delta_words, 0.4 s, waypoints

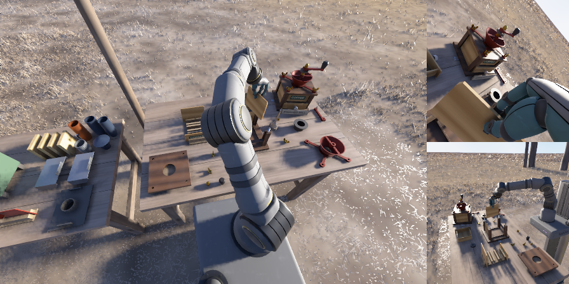R 195 462 585, 2 100 0, 91 -2 42, 2, tips 12 32 105, 18 46 105, 2 47 105. Base. Head -11 54. Camera 1526, 0 81 58, 100 0 0

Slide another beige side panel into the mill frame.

R right 60 down 24 near 3 cw 15 close 1t500510497i499493497m500497498 B500500500 E500499
